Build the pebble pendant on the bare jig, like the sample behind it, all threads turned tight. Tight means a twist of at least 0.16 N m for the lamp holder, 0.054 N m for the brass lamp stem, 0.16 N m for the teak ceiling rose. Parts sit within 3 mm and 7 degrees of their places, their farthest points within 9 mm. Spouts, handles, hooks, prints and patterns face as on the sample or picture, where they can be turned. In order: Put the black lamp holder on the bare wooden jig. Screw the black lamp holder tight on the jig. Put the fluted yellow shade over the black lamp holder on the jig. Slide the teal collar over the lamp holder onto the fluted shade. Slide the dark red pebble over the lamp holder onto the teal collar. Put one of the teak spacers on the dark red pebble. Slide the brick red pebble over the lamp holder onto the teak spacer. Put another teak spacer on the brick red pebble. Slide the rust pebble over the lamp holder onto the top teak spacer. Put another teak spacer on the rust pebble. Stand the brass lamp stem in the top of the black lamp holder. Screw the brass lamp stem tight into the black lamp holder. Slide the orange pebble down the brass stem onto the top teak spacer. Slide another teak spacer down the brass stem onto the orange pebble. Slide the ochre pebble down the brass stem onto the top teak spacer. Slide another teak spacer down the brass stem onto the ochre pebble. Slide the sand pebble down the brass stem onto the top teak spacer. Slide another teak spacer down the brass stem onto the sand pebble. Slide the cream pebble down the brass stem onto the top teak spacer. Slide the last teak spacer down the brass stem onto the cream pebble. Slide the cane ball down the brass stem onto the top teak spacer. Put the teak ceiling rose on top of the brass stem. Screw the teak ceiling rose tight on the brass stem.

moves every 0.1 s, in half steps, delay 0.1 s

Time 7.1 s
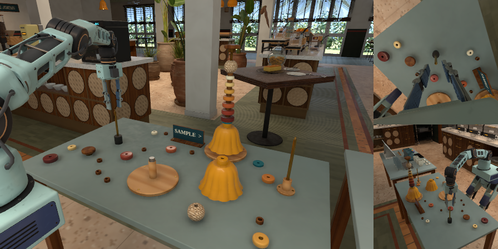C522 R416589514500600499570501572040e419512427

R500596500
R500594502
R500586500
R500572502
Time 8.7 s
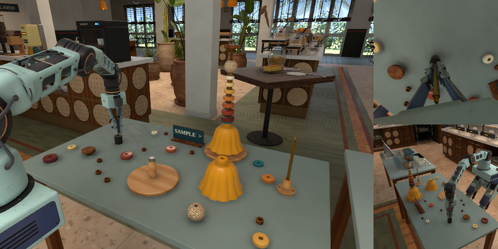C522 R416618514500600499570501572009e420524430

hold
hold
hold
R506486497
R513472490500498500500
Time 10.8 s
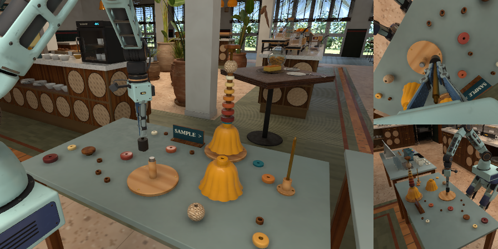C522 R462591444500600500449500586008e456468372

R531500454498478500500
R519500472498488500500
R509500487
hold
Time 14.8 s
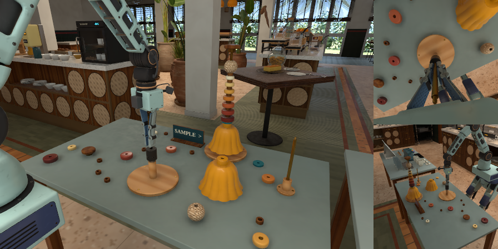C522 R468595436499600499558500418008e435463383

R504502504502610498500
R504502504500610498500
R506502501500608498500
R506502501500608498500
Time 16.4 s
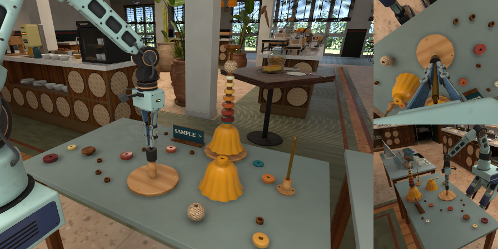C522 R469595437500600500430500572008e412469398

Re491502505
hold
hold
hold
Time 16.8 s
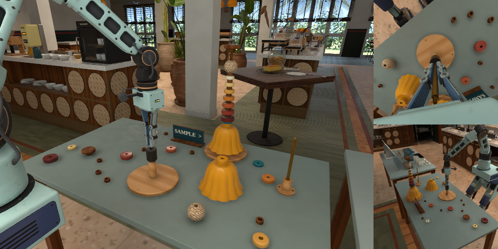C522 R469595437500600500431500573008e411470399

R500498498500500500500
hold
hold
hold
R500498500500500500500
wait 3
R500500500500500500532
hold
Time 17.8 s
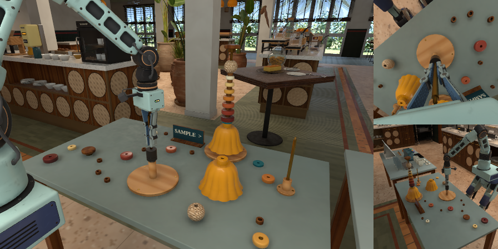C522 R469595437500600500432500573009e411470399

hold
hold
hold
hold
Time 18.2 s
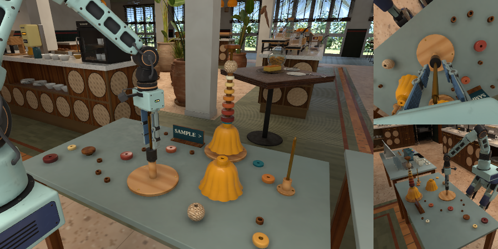C522 R469595437500600500432500573041e411470399

R500500500500492500511
R498498498500466502500
R498496498500436500500
R498498498500414500500
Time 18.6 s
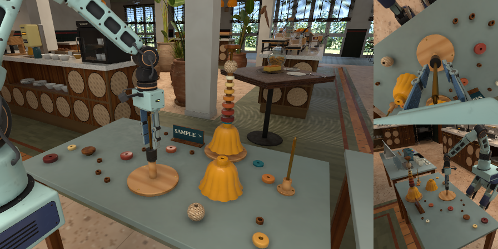C522 R469595436499600500420500560051e413469398

R498502500498398500500
R502502500500394500500
R500502500500390500500
R500502500500390500500
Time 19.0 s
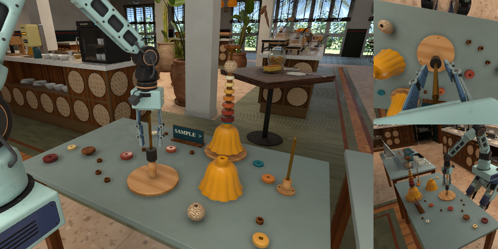C522 R469595436500600499401499490052e419466394

R500502500500390500500
R500502500500392500500
R500502500500392500500
R500504500500392500500
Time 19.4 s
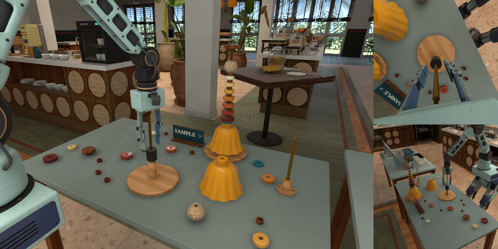C522 R469596436500600499440499420052e425465390

R500504498500392500500
R500502498500392500500
R500502500500390500500
R500504500500390500500
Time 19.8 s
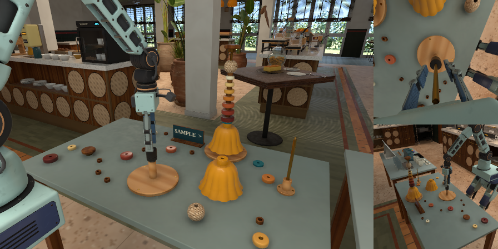C522 R468596436500600499517499402052e431464387

R500504500500394500500
R500502500500392500500
R500502500500392500500
R500502500500392500500
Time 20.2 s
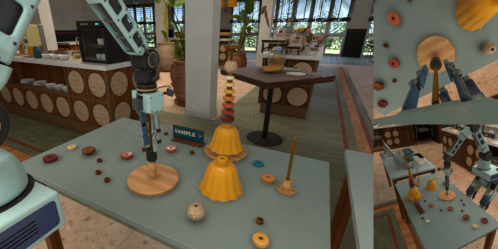C522 R468597436500600500583500444052e436464383

R500504500500390500500
R502504500500392500500
R502502500500392500500
R500502498500392500500
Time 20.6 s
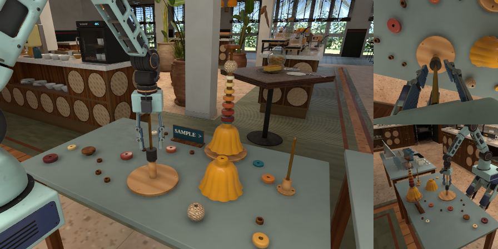C522 R469597436499600500597501522052e443465380

R500504498500392500500
R500504500500392500500
R500504500500390498500
R500502500500392498500
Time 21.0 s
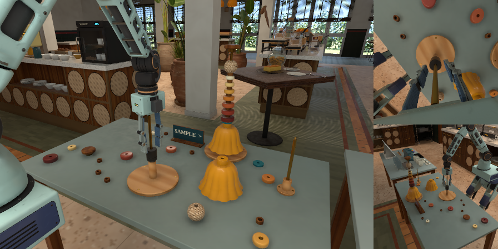C522 R469598436499600500551500586052e449466377

R500502500500392500500
R500504500500392500500
R500504500500390500500
R498504500500390500500
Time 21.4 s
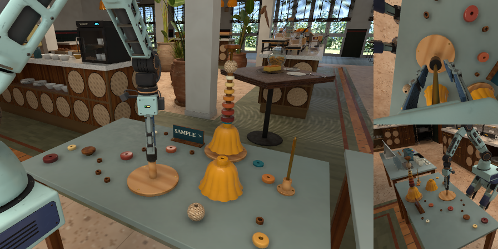C522 R468599436499600500472500596052e456469373

R502502500500396500500
R500502498500410500500
R500502500500430500475
R500502500500460500500
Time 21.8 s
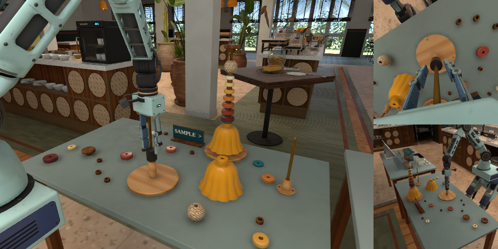C522 R468599436499600500416499554052e462472370

hold
hold
hold
hold
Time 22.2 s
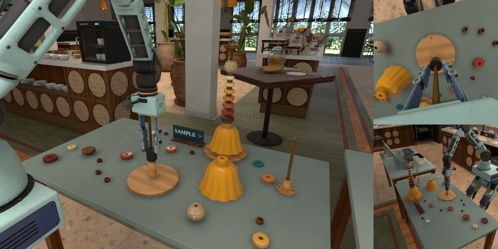C522 R468599437499600500410499544037e462472370

R502500498500508498500
R502500498500534498500
R502500498500564500500
R502502498500592500500
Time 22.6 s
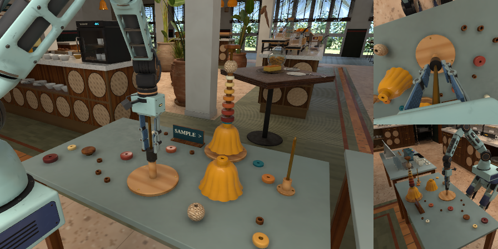C522 R468599436499600500418499558036e460471371

R502502498498606500500
R502502498500614500500
R502502498500614500500
R502502500500612500500
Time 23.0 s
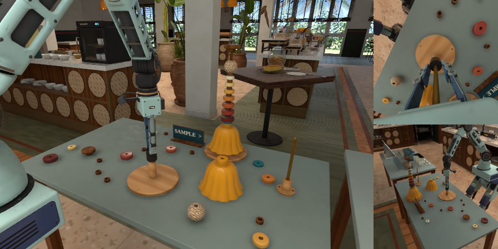C522 R468599436499600500483500598036e453468375

R502502500500612500500
R500502500500614500500
R500502500500614500500
R500502500500612500500
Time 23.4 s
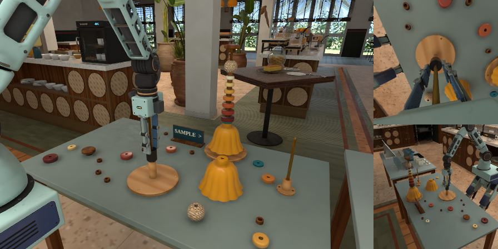C522 R468600436499600500562500578036e446466379

R502502502500612500500
R502500502500610500500
R502500502500610502500
R502502502500614502500
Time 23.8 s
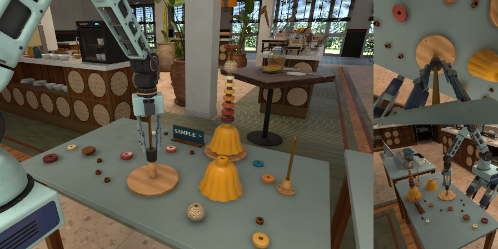C522 R468600436500600500600500506036e440465383

R502502502500612502500
R502502502500612502500
R502500502500610502500
R502500502502612502500
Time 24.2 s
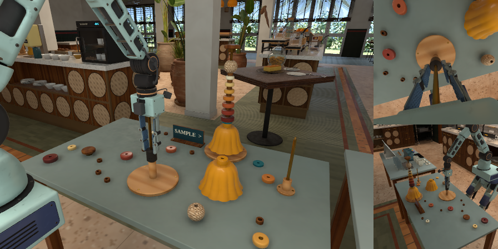C522 R468600436500600499571500430036e434465387

R502500502502612500500
R502502502502612500500
R502502500502612500500
R502502500502614500500
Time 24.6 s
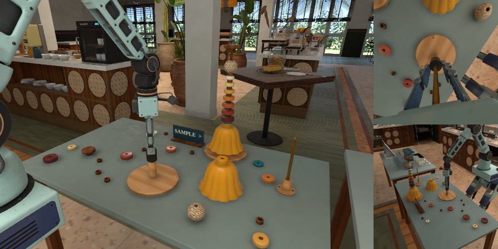C522 R468600436499600499495499400036e428466391

R502502500502612500500
R502502500500612498500
R502502500500612498500
R502502500500614498500
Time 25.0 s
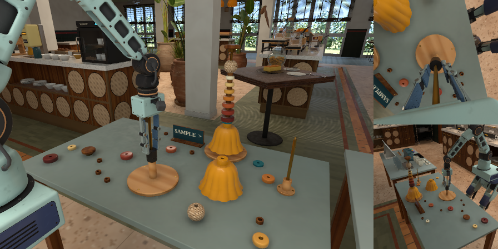C522 R468600436499600500423499437036e422468395

R502502500500612498500
R500500500500610500500
R500500500500608500500
R500500500498596500500
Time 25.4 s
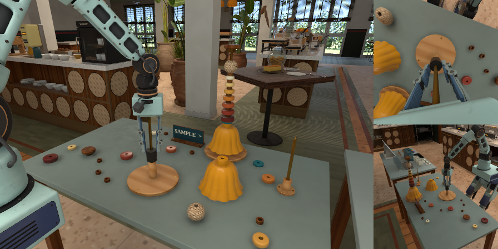C522 R469600436499600500401499515036e415470400

R500500500498574500500
R500500500500538500500
R500500500500514500500
hold
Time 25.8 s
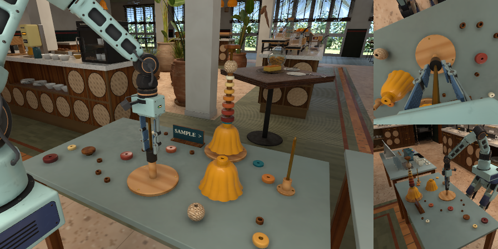C522 R469600436500600500417500556036e412472402

hold
R500500500500500500510
R500500500500500500508
hold
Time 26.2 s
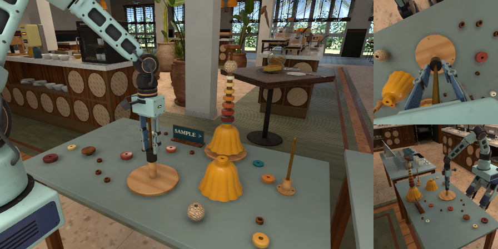C522 R469600436500600500418500557039e412472402

hold
R500500500500492500508
R500500500500466500500
R500500500500436500500
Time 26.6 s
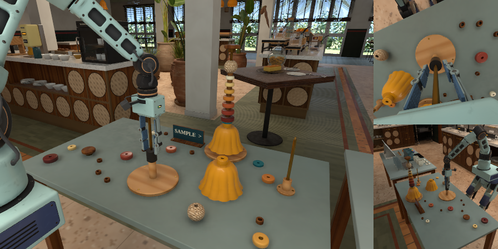C522 R469600436500600500415500552051e413472401

R500500500500412500500
R500500500500396498500
R500500500500390498500
R500500500500390500500
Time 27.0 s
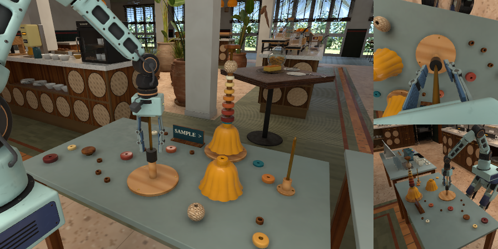C522 R469600436500600500401500486052e419469397

R500500498500390500500
R500500500500388500500
R500500500500390500500
R502500500500388500500
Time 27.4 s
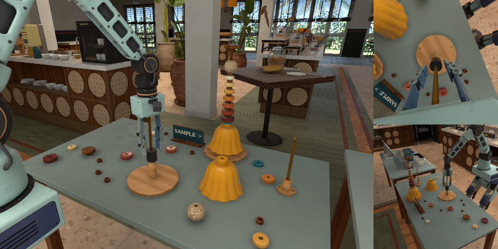C522 R468600436500600500444500417052e425467393

R500500498500390500500
R500500500500388500500
R500500500500390500500
R500502500500390500500
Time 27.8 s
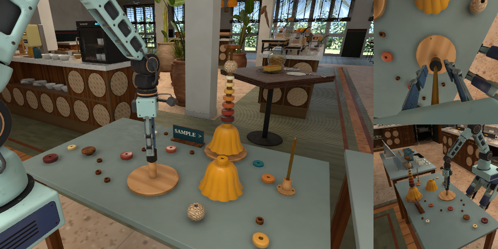C522 R468600436500600500524500403052e432466389

R500502500500388500500
R500502500500390500500
R500502500500390500500
R500502498500390500500
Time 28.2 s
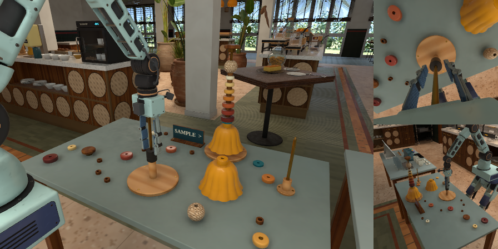C522 R468600436499600500588500452052e438465385

R500502498498390500500
R500502498498388500500
R500502500500388500500
R500502500502390500500
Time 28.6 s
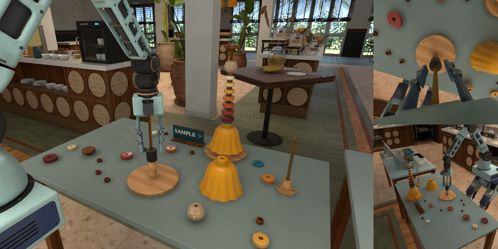C522 R468600436499600499597501523052e442466382

R500502500500390500500
R500504500500388500500
R500504500500390500500
R500504498500390500500
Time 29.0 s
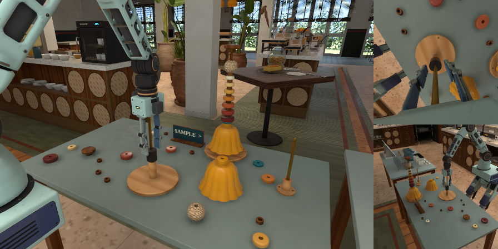C522 R468600436499600500539500592052e450467377

R500504498500388500500
R500504498500388500500
R500504498500388500500
R502504498500390500500e542518477
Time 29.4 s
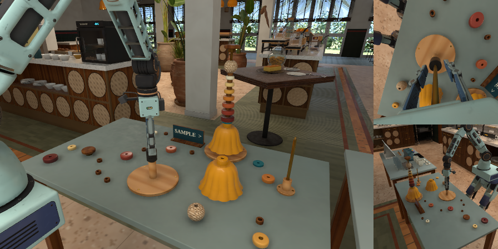C522 R468600436500600500458500591052e457470373

R502504498500406500500
R502504498500428500475
R500504498500460502500
hold
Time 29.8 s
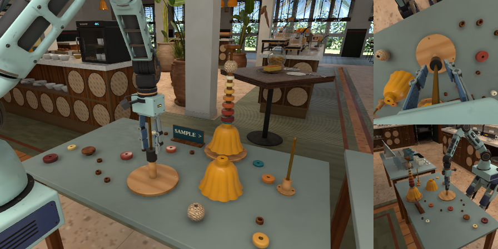C522 R468599437500600500413500549050e462472370

hold
hold
hold
R502504496500508500500
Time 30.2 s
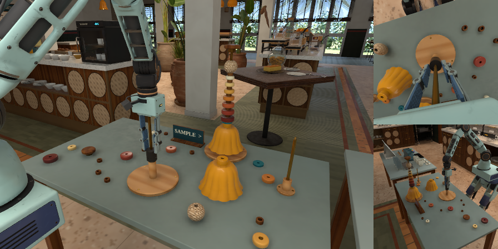C522 R468599437499600500412499547036e463472370

R502506496500534500500
R502506496500566500500
R502506498500592500500
R502506498500608500500
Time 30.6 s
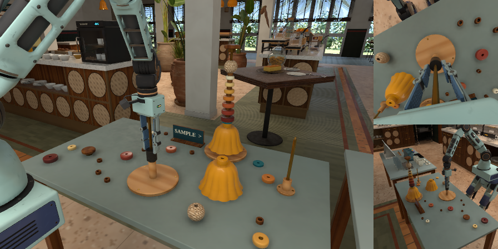C522 R468600437499600500431500572036e459470372

R500506498500614500500
R500506498500618500500
R500506498500616502500
R500506500500616502500
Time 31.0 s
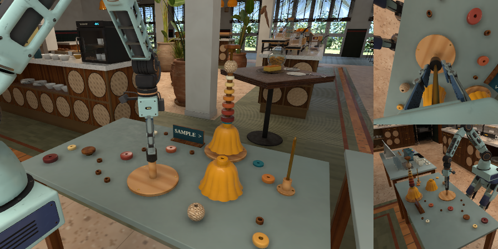C522 R468600436500600500507500600036e452468376

R500506500500616502500
R500506500500616500500
R500506502502616500500
R500506502502616500500
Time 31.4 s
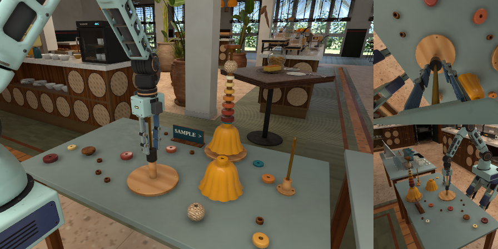C522 R468600436500600499578501562036e445466380

R500506502502618500500
R500506502502618500500
R502506502502616500500
R502506502502614500500
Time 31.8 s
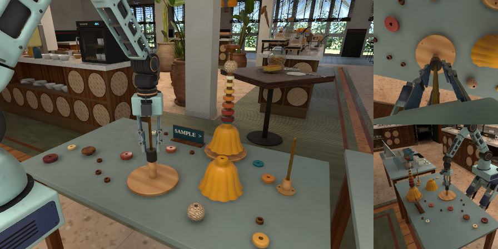C522 R468600436499600499600501491036e440466384

R502506502502618500500
R502506502502618500500
R502506502502616500500
R504506502502618500500
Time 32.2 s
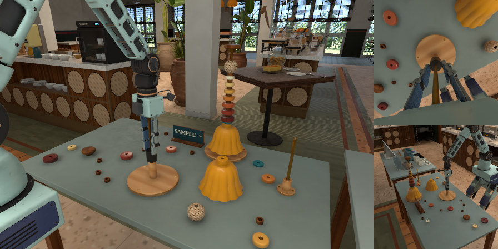C522 R468600436499600499551500414036e433466388

R504506502502616500500
R504506502502616500500
R504506502500616500500
R504506500500616500500
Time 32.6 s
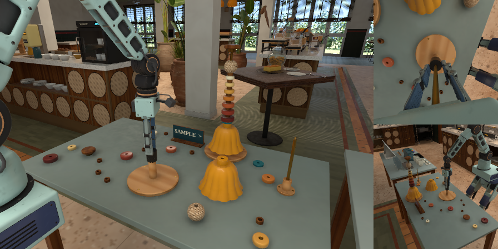C522 R468600436499600499471499404036e427467393

R504506500500618500500
R502506500500618498500
R502506500500618500500
R502506498500614500500
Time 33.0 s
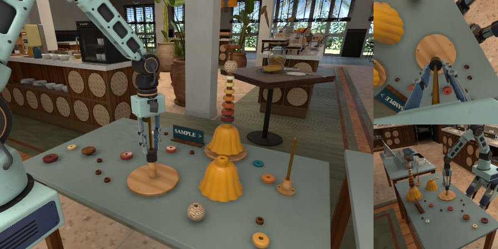C522 R468600436499600500409499459036e420469397

R502506498500598500500
R502506498500584500500
R500506498500572500500
R500506498500562500500
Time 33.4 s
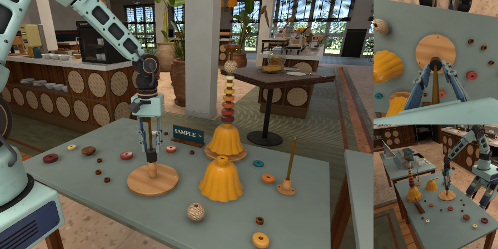C522 R469601436500600500403500525036e415471401

R500504498500546500500
R500504498500536500500
R500504498500526500500
R500506498500518500500
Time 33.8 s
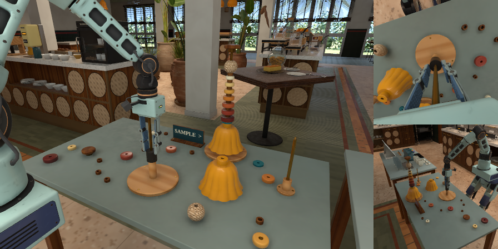C522 R469601436500600500415500553036e413472402

R498506500500512500500
hold
R498506498500504500500
hold
